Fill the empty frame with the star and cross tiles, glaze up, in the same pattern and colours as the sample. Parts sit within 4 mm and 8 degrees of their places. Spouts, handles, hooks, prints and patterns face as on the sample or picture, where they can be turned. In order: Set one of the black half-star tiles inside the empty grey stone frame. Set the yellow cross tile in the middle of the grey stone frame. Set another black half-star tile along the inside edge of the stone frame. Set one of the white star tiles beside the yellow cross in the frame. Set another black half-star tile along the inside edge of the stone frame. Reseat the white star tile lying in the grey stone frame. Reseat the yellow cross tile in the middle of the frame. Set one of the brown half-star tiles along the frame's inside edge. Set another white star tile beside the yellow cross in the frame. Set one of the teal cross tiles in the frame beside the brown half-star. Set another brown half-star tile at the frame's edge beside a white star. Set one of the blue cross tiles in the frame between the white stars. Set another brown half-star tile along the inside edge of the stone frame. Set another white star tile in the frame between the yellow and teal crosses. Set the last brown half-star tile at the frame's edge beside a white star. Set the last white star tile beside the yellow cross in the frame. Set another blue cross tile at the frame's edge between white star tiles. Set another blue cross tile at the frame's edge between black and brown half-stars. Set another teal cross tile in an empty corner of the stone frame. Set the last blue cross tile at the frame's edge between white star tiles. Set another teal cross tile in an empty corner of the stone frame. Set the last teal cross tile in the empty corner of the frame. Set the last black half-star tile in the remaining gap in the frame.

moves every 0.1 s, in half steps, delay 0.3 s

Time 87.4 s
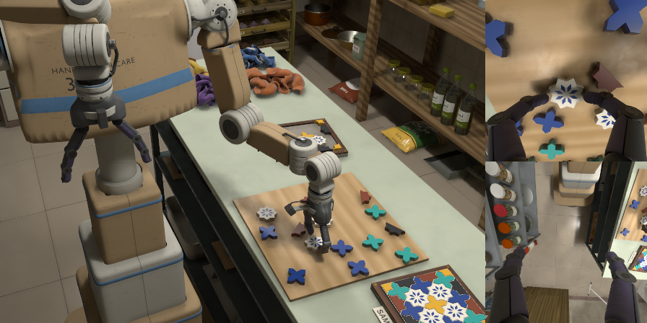C535 R438654461500600500591500541126t500426646i500574647e387583479 L548758521500600500472500596050t500534632i500467632e499696569

Lt500497499i500506499
Lt500496499i500502499
Lt500494498i500506498
L496494501t500491498i500509497
L498490501t500491497i500511496
L499484502
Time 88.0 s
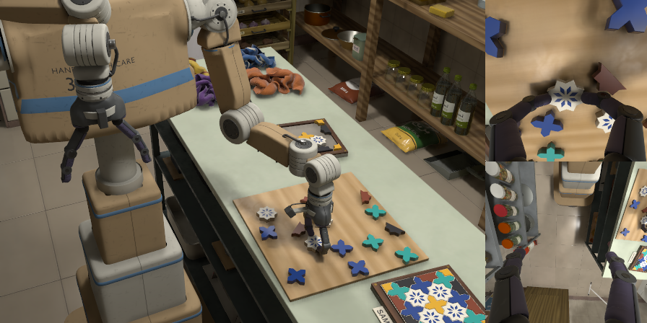C535 R438654461500600500591500541126t500426646i500574647e387583479 L548759521500600500472500596042t500529630i500471631e499696569

L499474504
L499468511
L501464527500498500500
L507466546500496500500
L512470573500494500500
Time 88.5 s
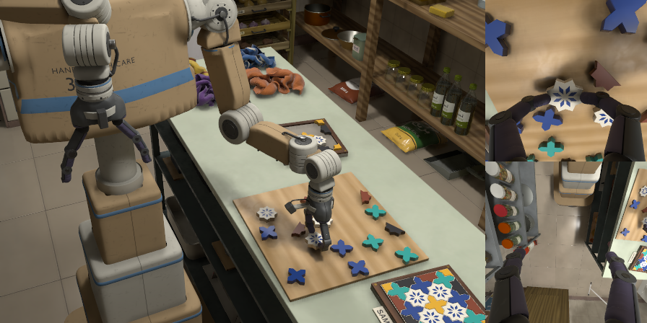C535 R438654461500600500591500541126t500426646i500574647e387583479 L548756522500600500472500596042t500528631i500470631e499696569

L516474595501492502500
L516480601502490501500
L515488600502492499500
L514494604502492499500
L512496604502490499500
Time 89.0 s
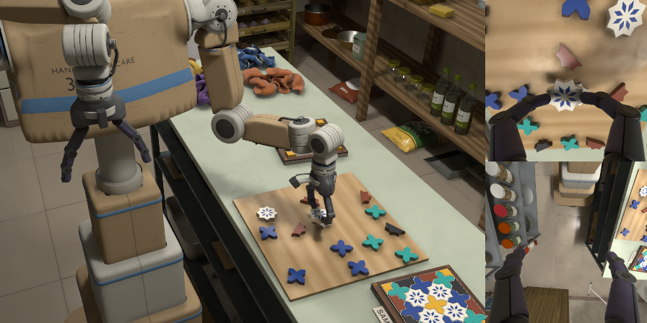C535 R438654461500600500591500541126t500426646i500574647e387583479 L551748540500600499467501594042t500528631i500470631e493698573

L507498602502490499500
L506498602502492499500
L504496603502492499500
L499496602502490499500
L497496602502490499500
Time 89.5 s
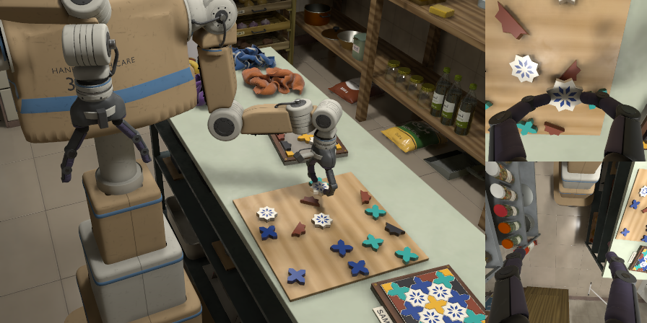C535 R438654461500600500591500541126t500426646i500574647e387583479 L555748567500600499459500591042t500528631i500470631e489700578

L495496603502492499500
L491496602502492499500
L488498601502490499500
L485498604502490499500
L483496602500492500500
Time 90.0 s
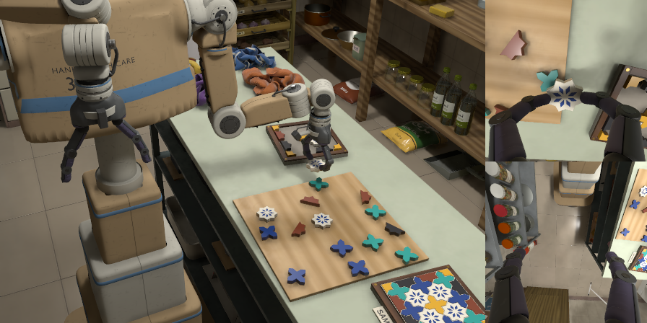C535 R438654461500600500591500541126t500426646i500574647e387583479 L554748595500600500452500588042t500528631i500470631e489700581

L480496601500492500500
L482498598502492499500
L482508586502492499500
L485516566502494499500
L489518544502496499500
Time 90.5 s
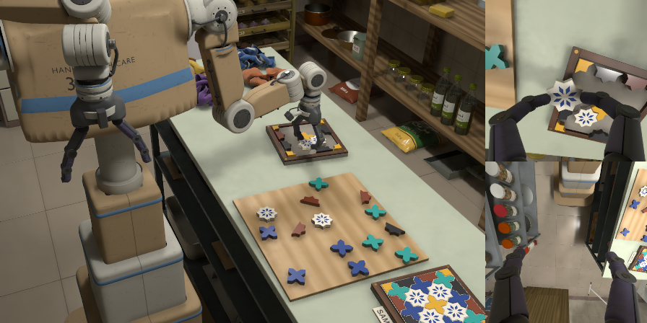C535 R438654461500600500591500541126t500426646i500574647e387583479 L550748623500600499444501583042t500528631i500470631e493699586

L493516527
L495514512
L497508503
L498504501
L498502501
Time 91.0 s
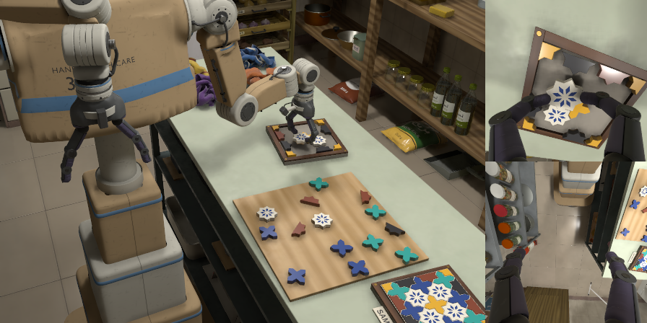C535 R438654461500600500591500541126t500426646i500574647e387583479 L547753637500600499441501581042t500528631i500470631e496698593

hold
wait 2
L497498503
L495498504500498500500
L495502504
L496506501
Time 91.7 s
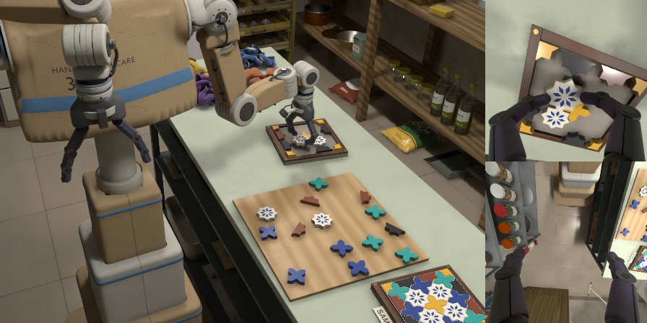C535 R438654461500600500591500541126t500426646i500574647e387583479 L547754637500600500441500581042t500528631i500470631e495698594

L498510501
L498512501
L498508501
L496506501
hold
